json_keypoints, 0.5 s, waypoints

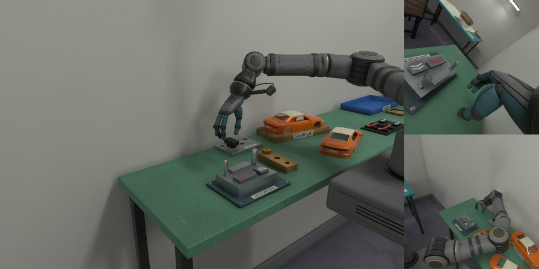R 470 227 107, -1 5 -100, -10 99 5, 44, tips 12 11 104, 20 67 105, 5 68 105. Base. Camera -155 762 413, 77 -54 -35, -58 -81 -2
{"arm": {"points": [471.7, 221.0, 226.7, 473.6, 195.3, 105.2, 467.1, 258.9, 108.5], "thumb": [12.3, 10.8, 103.9], "index": [20.5, 67.4, 105.1], "middle": [5.3, 67.5, 105.0]}, "base": [0.0, 0.0, 0.000]}

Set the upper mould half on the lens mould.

{"arm": {"points": [557.7, 142.7, 199.5, 557.3, 111.7, 79.2, 557.2, 176.0, 79.8], "thumb": [12.4, 10.6, 103.9], "index": [20.4, 67.5, 105.1], "middle": [5.5, 67.2, 105.0]}, "base": [-0.1, 0.2, 0.000]}
